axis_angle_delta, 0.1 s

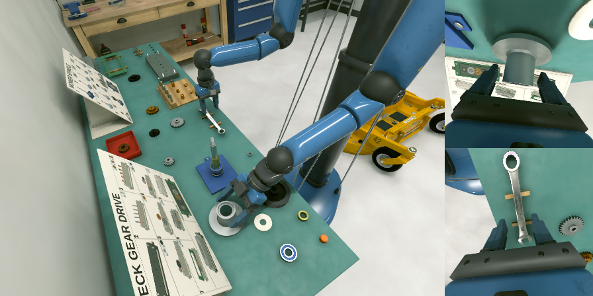R 421 -279 77, 0 0 -100, 100 1 0, 50. L 599 173 55, 74 -7 -67, 8 100 0, 81. Base. Camera 720 439 673, -28 -60 -75, -87 49 -7

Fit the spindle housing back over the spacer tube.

right position: 0.0 0.0 0.0
left position: -0.1 0.0 -0.2; rotation: 0.41 0.90 -0.13 0.1
base: 0.0 0.0 0.0
